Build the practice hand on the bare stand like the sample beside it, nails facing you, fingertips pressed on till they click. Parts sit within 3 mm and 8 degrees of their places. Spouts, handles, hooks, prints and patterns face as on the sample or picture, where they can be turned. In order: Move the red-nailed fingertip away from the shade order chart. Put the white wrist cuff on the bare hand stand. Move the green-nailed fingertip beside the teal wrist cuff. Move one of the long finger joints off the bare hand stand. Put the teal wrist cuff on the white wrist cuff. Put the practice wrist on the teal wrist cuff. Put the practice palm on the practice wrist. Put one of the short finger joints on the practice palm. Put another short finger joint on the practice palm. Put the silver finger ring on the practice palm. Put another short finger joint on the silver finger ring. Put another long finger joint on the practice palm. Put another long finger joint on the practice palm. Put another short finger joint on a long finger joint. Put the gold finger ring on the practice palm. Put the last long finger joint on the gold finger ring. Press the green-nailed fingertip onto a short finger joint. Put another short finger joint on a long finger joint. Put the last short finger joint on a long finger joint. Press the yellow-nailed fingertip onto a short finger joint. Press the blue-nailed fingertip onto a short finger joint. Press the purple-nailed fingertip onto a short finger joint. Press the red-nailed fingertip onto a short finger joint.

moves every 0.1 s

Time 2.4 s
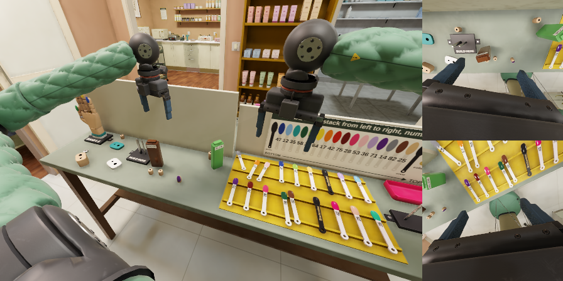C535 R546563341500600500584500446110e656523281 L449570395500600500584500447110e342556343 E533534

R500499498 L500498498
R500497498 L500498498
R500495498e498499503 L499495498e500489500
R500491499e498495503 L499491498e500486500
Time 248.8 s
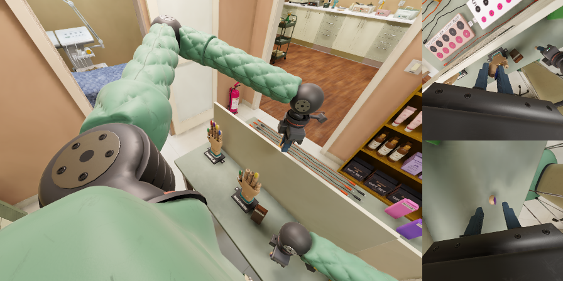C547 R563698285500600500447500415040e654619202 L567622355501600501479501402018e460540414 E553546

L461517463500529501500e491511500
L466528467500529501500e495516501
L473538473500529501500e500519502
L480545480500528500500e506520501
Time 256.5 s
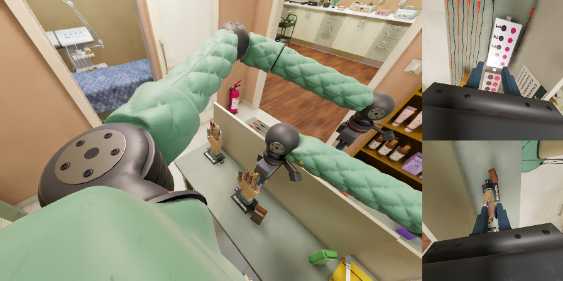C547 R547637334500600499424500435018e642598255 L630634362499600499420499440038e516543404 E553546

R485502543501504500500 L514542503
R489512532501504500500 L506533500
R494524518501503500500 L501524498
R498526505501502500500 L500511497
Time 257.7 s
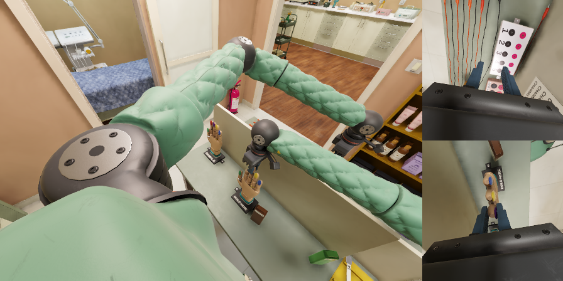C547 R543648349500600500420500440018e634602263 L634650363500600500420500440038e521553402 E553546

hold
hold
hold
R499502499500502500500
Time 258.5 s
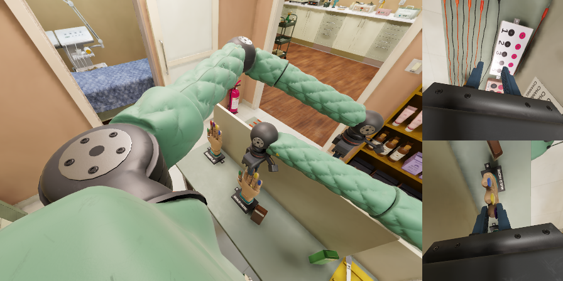C547 R543651349500600500419500442018e634604263 L634650362500600500420500440038e521552402 E553546

R500510498
R500512498
R500513498
R500511498
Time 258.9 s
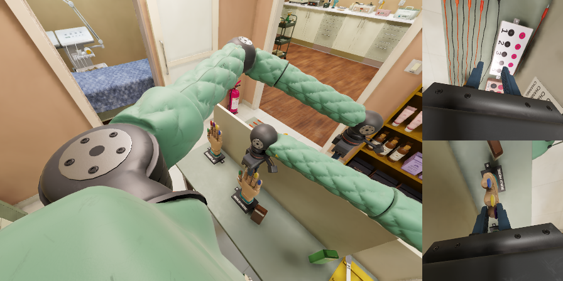C547 R543653350500600500419500442018e634605263 L634650363500600500420500440038e521553403 E553546

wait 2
R500506498
R500502498
R500499498
R500496497
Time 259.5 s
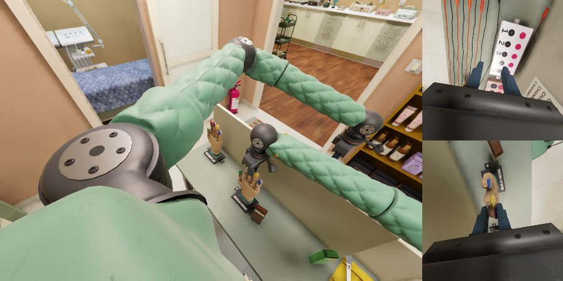C547 R543653349499600500419500442018e633604263 L634650363500600500420500440038e521553402 E553546

R499495497 L499497498
hold
R499496498500500499500
hold
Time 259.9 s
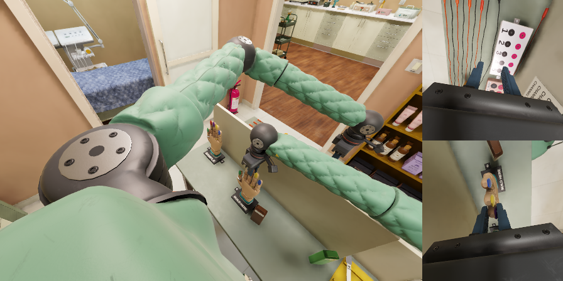C547 R542652349500600500419500442018e633604262 L634650362500600500420500440038e521552402 E553546

hold
R500500498
R501501499
R500500499
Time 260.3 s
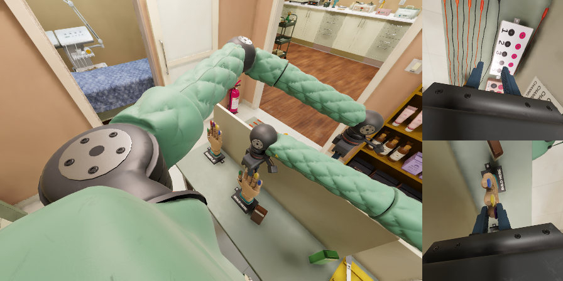C547 R543653349500600500419500442018e633604262 L634650363500600500420500440038e521552402 E553546

R500499498
hold
hold
R500499499500500500520
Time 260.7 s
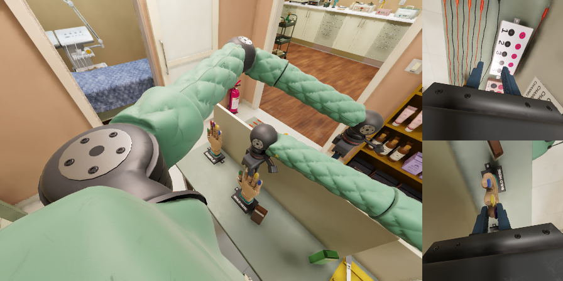C547 R543653349500600500419500442018e633604263 L634650363500600500420500440038e521552402 E553546

hold
hold
hold
R499499498 L500498497500499500500e506502497
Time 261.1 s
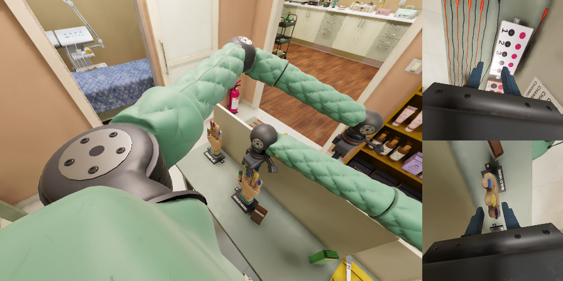C547 R543653349500600500418500442038e633604262 L634650363500600500420500440038e521553402 E553546

Re499501499 L504498492500494500500e511502495
R499497498 L509499486501488500500
R500490498 L515500477501480500500
R501478498 L522497470500472500500
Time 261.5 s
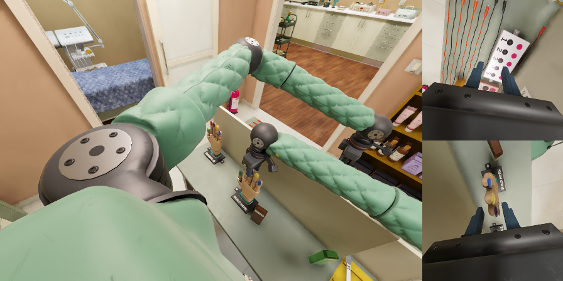C547 R543651349500600500419500442038e634604262 L639650356500600500436500423038e526553399 E553546

R503471495 L524499464500467500500e534509481
R507468490 L526499463500465500500e537507478
R517472477 L526498462500464499500e536507477
R527481464 L526499462500464499500e535508476
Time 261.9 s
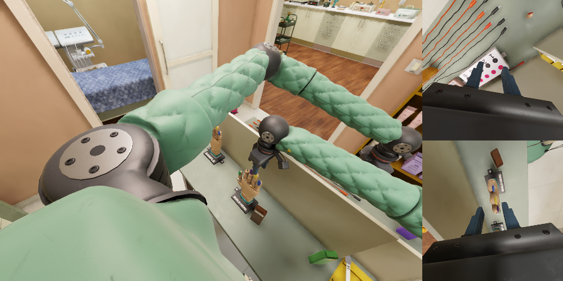C547 R548640342500600500419500442038e638599260 L650651340500600500484500401038e540554391 E553546

R534487457 L526502461500464500500
R535492456 L526504463500464500500
R535493457 L526506464500464500500
R534496456 L525512465500463500500e534517469
